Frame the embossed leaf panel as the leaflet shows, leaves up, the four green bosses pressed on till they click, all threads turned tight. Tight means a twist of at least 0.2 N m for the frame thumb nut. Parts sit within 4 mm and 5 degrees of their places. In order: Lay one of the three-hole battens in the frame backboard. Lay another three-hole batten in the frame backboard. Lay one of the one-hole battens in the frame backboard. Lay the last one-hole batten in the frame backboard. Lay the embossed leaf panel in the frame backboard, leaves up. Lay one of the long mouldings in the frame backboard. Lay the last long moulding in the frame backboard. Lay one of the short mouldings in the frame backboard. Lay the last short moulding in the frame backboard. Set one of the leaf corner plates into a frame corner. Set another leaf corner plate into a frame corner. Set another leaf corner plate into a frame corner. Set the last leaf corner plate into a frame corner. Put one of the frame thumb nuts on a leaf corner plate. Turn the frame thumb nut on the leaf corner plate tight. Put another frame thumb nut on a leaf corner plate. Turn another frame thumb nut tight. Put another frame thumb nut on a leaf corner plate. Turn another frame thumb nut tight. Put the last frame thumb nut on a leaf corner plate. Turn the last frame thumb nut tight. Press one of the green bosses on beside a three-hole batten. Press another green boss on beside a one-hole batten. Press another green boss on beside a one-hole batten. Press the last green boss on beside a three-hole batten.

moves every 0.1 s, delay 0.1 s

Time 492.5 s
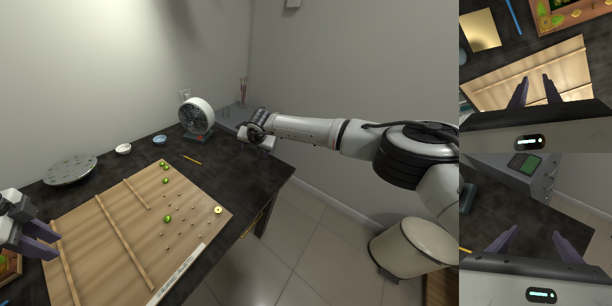C540 R526612385507585552593514466096e569537294 L388612289499600500436499577038e364538216

L558501519500464499500
L557500519500464499500
L556500519500464499500
L556500518500463499500
L556501518501463499500
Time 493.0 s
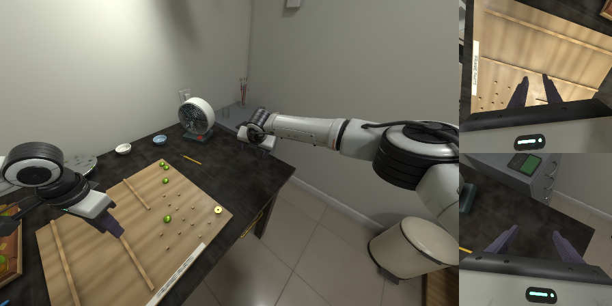C540 R526612385507585552593514466096e569537294 L423613300499600500401499512038e364538255

L556501518501464499500e524500562
L557500519500464499500e531499561
L558500519500464499500e537498558
L559500519501465499500
L559500520501467499500
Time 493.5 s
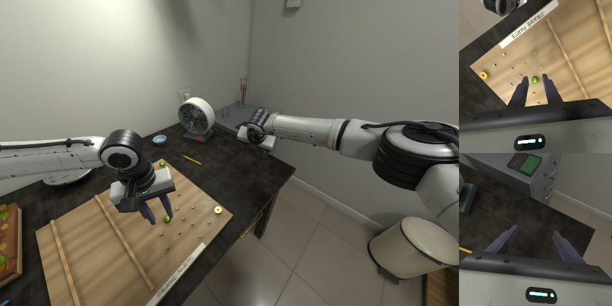C540 R526612385507585552593514466096e569537294 L451613309499600499412499452038e379538283

L559501519500469499500
L557500519501472499500
L554500518501476499500
L546500515501483499500e541501519
L534500512501490499500e530497512
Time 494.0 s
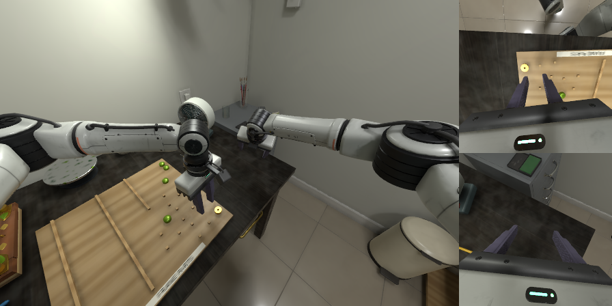C540 R526612385507585552593514466096e569537294 L483613319499600499448499415038e407540305

L518500508501495499500e514500505
Le503500501
hold
hold
L500500500
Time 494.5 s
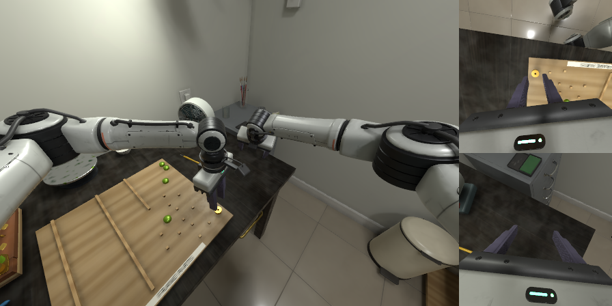C540 R526612385507585552593514466096e569537294 L490613322500600500454500411038e416539308

hold
L500502500
L500512500500498500500
L500523501500497500500
L500525501500497500500
L499522500500498500500
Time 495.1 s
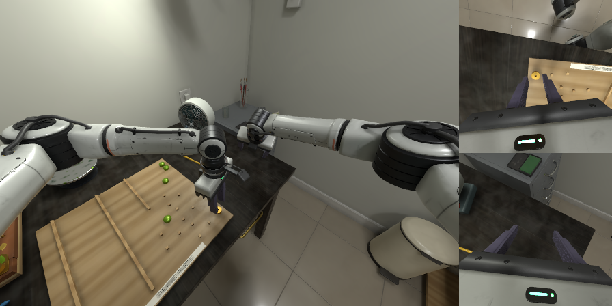C540 R526612385507585552593514466096e569537294 L489621322499600500457500410038e417544308

L500518500500499499500
L500515500
L500509500
L500503500
hold
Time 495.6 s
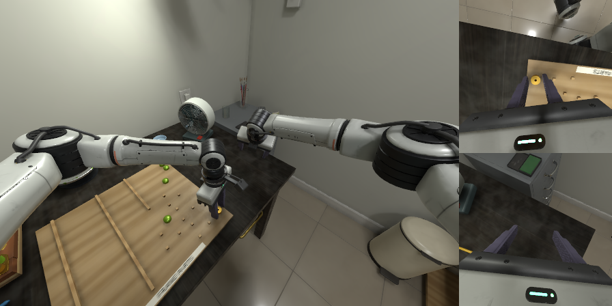C540 R526612385507585552593514466096e569537294 L490628322500600500458500409038e417547308

L500500500500500500462
hold
hold
hold
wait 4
L500492500
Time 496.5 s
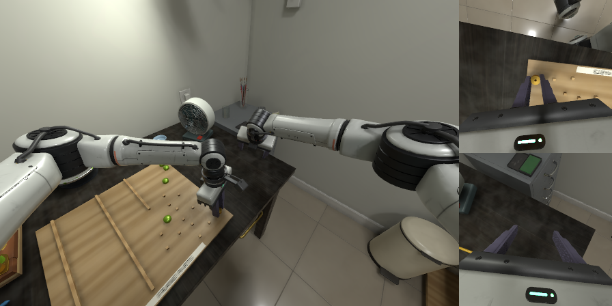C540 R526612385507585552593514466096e569537294 L490628322500600500458500409024e417547308

L499483500
L496472500500499500500
L490465498500498500500
L472469495500494501500e472480491
L453478492500489501500
